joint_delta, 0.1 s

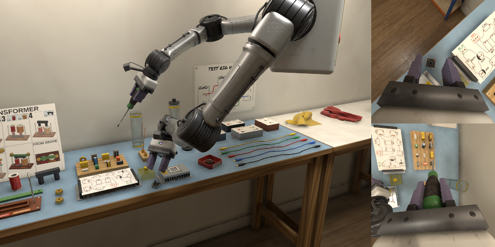R joints 88 4 -112 76 58 -48 -149, 629 87 1125, 53 23 -82, 77 -54 34, 29. L joints 31 21 -64 79 9 -110 -45, 460 232 900, 3 67 -74, 100 -4 0, 44. Torso joints 718. Base. Camera -58 1043 1398, 41 -85 -32, -90 -43 -2

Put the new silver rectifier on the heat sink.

R500500500500499500501471 L499500499492499510499500 B500500500
